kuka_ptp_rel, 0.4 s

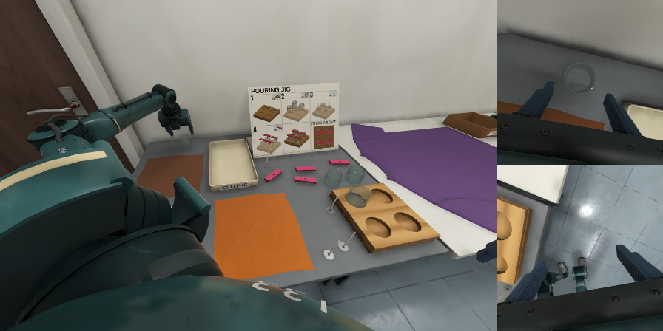R joints 80 41 -71 87 -99 102 -136, 521 -229 112, 0 0 -100, 0 -100 0, 110. L joints 123 100 -119 75 69 -70 34, 340 754 94, 24 37 -90, 83 -56 -1, 79. Torso joints 305. Base. Head 46 40. Camera 89 61 463, 53 55 -64, 72 -70 0

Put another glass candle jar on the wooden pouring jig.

L: PTP_REL {A1 -0.58, A2 -1.30, A3 -1.08, A4 -2.40, A5 1.20, A6 1.37, A7 0.04}
